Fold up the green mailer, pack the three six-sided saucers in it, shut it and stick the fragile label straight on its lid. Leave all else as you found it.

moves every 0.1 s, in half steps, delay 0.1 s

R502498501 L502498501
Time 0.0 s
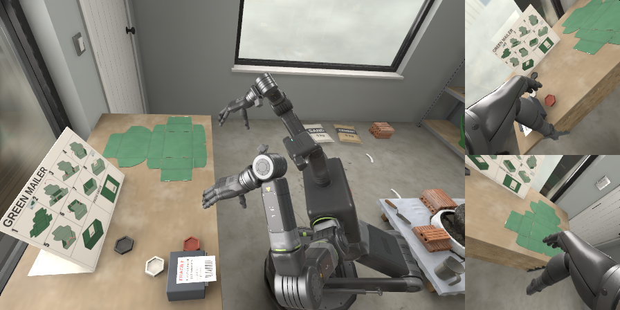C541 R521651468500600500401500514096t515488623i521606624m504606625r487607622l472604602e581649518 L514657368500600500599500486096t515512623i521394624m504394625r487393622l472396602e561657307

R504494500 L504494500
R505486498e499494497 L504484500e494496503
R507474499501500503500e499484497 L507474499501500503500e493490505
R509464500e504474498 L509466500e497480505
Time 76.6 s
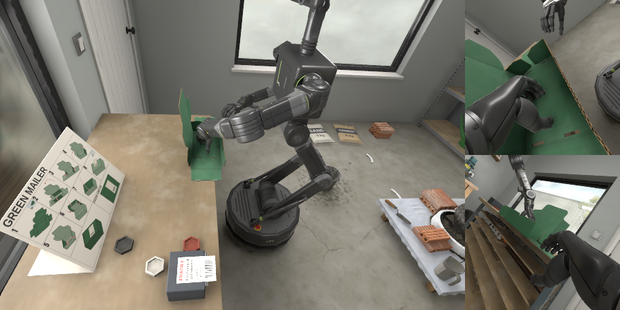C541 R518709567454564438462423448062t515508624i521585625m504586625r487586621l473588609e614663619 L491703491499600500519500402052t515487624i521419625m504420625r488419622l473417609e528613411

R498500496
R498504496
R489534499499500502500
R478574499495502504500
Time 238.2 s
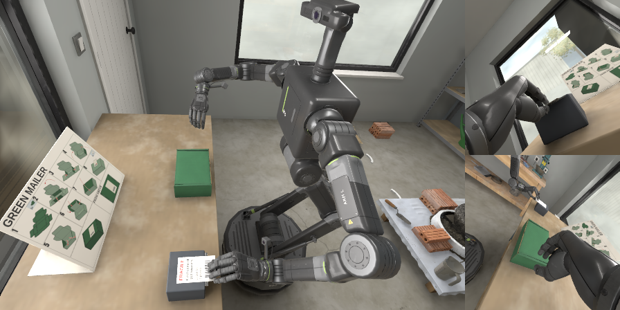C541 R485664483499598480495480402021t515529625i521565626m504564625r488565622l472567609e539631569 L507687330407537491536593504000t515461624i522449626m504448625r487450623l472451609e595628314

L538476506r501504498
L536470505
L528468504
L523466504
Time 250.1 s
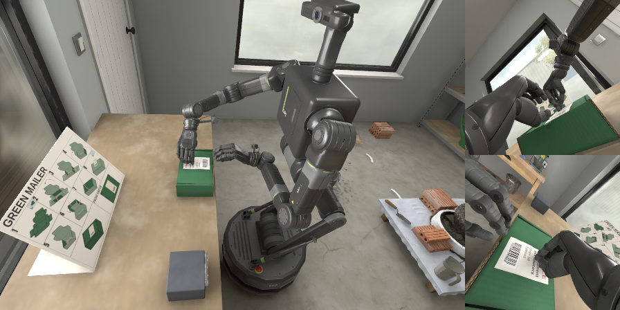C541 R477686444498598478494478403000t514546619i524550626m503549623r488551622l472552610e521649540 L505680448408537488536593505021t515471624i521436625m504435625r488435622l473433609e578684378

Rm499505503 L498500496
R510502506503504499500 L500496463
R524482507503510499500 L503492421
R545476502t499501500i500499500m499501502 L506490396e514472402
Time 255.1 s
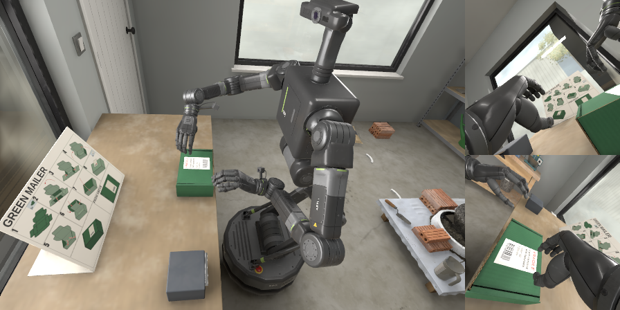C541 R478672457497598479489479403060t513508622i522581628m503584626r487584622l471583611e526640554 L508675403408537488537593505060t515491624i521415626m504416625r488416622l473414609e586665336

R544474596t501500501
R543474595i500501499
R543474595t501501501e573448571
R543474598e577436567
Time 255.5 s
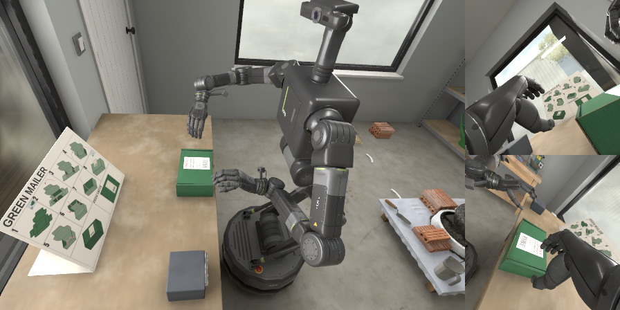C541 R487666477497598479489479403063t514507623i521585625m504585625r488586622l472588609e541632570 L508675403408537488537593505062t515492624i521415626m504415625r488414622l473412609e586664336

R542474597
R536478582t501501501
R521488544
L499500497
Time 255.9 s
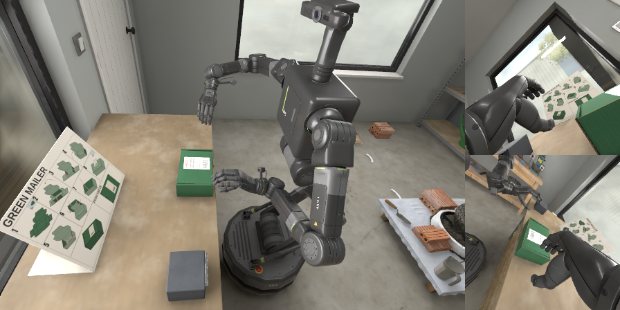C541 R495661496497598479489479403062t514508624i521585625m504585625r488586622l472588609e554620580 L508675403408537488537593505062t515492624i521415626m504415625r488414622l473412609e586664336

hold
hold
hold
R498498499
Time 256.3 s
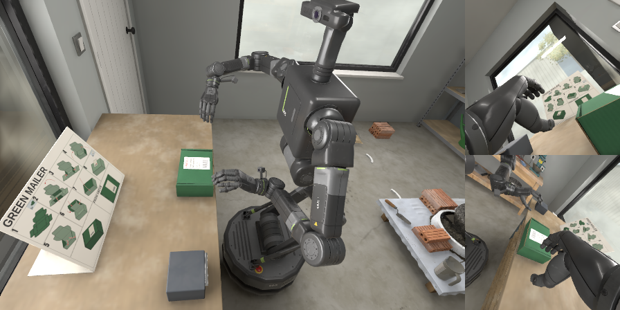C541 R495661496498598479489479403062t515508624i521585625m504585625r488586622l472588609e554620580 L508675403408537488537593505062t515492624i521415626m504415625r488414622l473412609e586664336

R497500501
hold
hold
hold
L518484480
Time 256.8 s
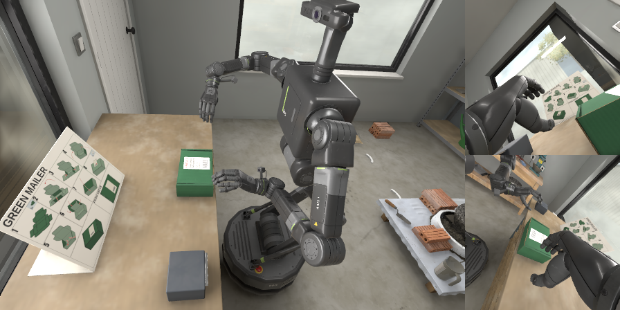C541 R495661496498598479489479403062t515508624i521585625m504585625r488586622l472588609e554620580 L508675403408537488537593505062t515492624i521415626m504415625r488414622l473412609e586664336

L540468463
L552460453
L551460455
L549460454
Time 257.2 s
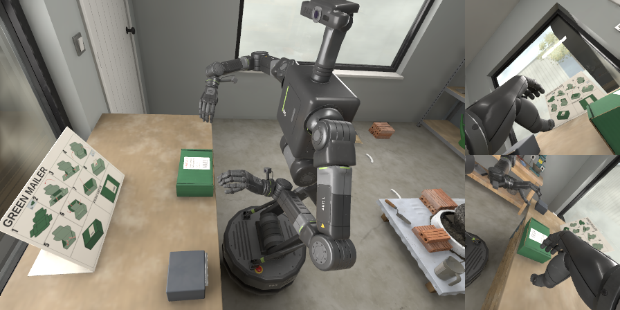C541 R495661496498598479489479403062t515508624i521585625m504585625r488586622l472588609e554620579 L517669396408537488537593505063t515492624i521415626m504415625r488414622l473412609e592655327

L544464458
L526476474
hold
hold
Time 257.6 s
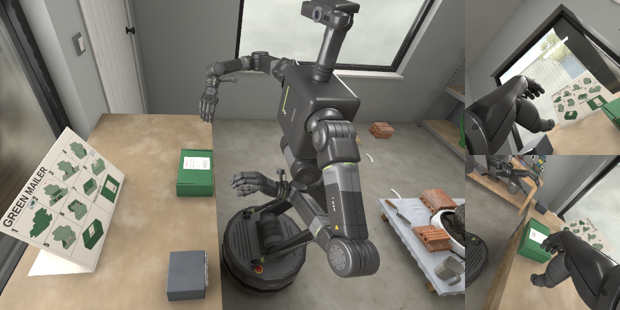C541 R495661496498598479489479403062t515508624i521585625m504585625r488586622l472588609e554620579 L524663389408537488537593505063t515492624i521415626m504415625r488414622l473412609e596646322

L498500499
hold
hold
hold
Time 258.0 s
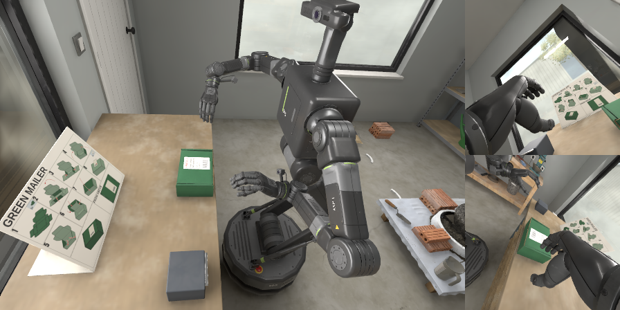C541 R495661496498598479489479403062t515508624i521585625m504585625r488586622l472588609e554620580 L524663389408537488537593505063t515492624i521415626m504415625r488414622l473412609e596646322

hold
hold
hold
hold
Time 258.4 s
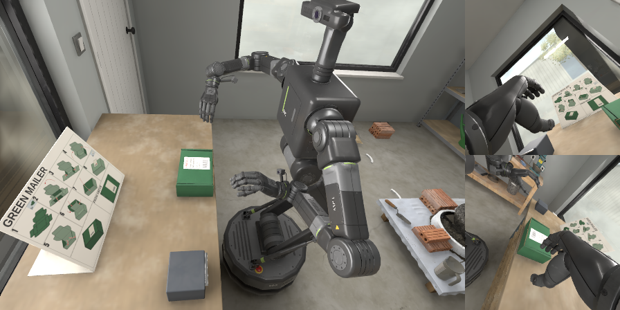C541 R495661496498598479489479403062t515508624i521585625m504585625r488586622l472588609e554620579 L524663389408537488537593505063t515492624i521415626m504415625r488414622l473412609e596646322

done
